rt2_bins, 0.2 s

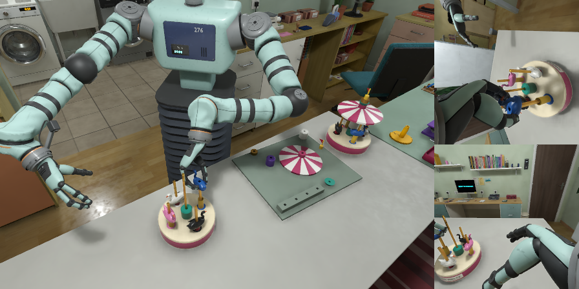R 646 -121 200, -35 62 -70, 88 47 -2, 81, tips 13 -10 103, 18 89 104, 3 90 105. L 539 141 159, 29 47 -83, -74 66 11, 19, tips 13 -23 105, 20 -57 106, 6 -53 105. Base. Camera 1002 263 711, -75 -12 -65, -18 98 2

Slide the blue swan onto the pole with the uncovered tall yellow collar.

0 128 128 128 128 128 128 0 128 128 128 128 128 128 128 128 128 128 128 127 128 128 128 242 128 128 128 128 128 128 128 128 128 128 128 128
